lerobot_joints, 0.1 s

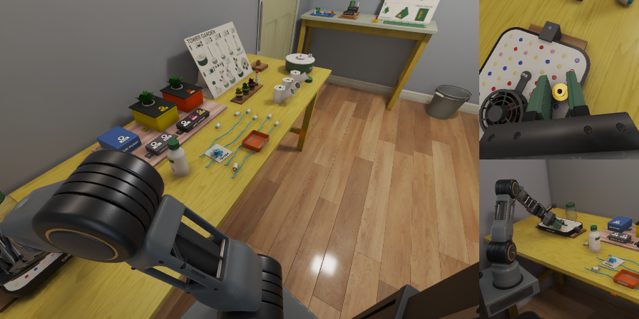R joints -37 26 106 -63 61 -57, 516 159 67, 54 -57 -62, -72 -69 0, 22. Torso joints 288. Base. Camera -4 106 588, 49 -53 -69, -73 -68 0
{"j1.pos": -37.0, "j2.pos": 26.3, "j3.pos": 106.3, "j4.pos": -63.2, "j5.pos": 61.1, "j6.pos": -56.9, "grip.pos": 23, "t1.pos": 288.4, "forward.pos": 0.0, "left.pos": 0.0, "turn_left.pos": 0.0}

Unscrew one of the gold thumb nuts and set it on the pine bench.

{"j1.pos": -36.0, "j2.pos": 23.4, "j3.pos": 105.7, "j4.pos": -56.6, "j5.pos": 60.4, "j6.pos": -62.7, "grip.pos": 17, "t1.pos": 288.5, "forward.pos": 0.0, "left.pos": 0.0, "turn_left.pos": 0.0}
